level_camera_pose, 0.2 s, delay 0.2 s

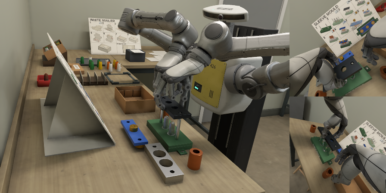R 102 288 836, 0 100 0, -64 0 -77, 42, tips 14 22 134, 26 80 135, 7 80 135, -11 44 71. L 103 273 693, -1 100 2, 94 0 35, 49, tips 13 -17 134, 25 -82 135, 7 -82 135, -11 -47 60. Base. Camera 388, 3 35 94, 100 -8 0
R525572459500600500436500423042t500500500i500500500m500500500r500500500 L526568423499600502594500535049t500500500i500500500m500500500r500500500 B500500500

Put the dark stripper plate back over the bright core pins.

Rt500499500i500499500 L526574423499600502594500535034t499453484i498523495m499525491
